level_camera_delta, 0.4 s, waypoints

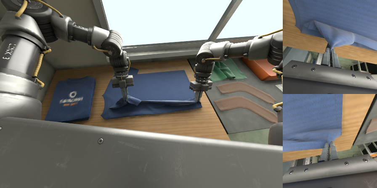R 360 543 272, 7 84 -54, 99 0 13, 5. L -92 485 257, 7 84 -54, 99 0 13, 4. Base. Head 6 60. Camera 619, 0 87 50, 100 0 0

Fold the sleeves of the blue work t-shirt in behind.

R505475480500500500502 L510450450500500500502 B499500501 E499500
